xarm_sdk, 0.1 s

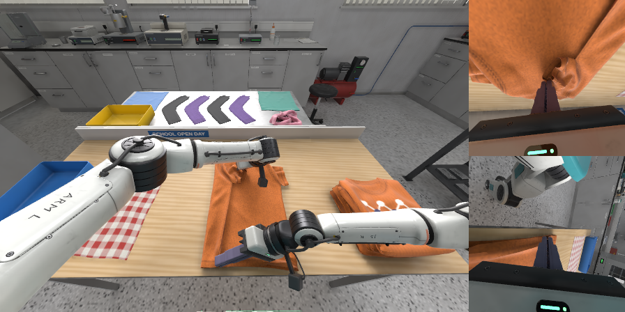R 247 39 25, -12 76 -63, 0 64 77, 3. L 593 -44 32, 50 18 -85, -29 96 3, 2. Base. Head 0 46. Camera 151 0 551, 70 0 -72, 0 -100 0
right.set_servo_cartesian([247.1, 38.8, 24.5, 129.4, -4.5, -174.5])
right.set_gripper_position(17)
left.set_servo_cartesian([592.9, -44.4, 32.0, 178.0, 32.1, -163.9])
left.set_gripper_position(16)
base.move(0.0, 0.0, 0.0)
head.move(-0.1, 45.7)

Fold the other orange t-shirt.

right.set_servo_cartesian([247.0, 39.0, 24.6, 129.4, -4.5, -174.5])
right.set_gripper_position(25)
left.set_servo_cartesian([595.3, -53.0, 32.9, 178.8, 32.4, -163.5])
left.set_gripper_position(25)
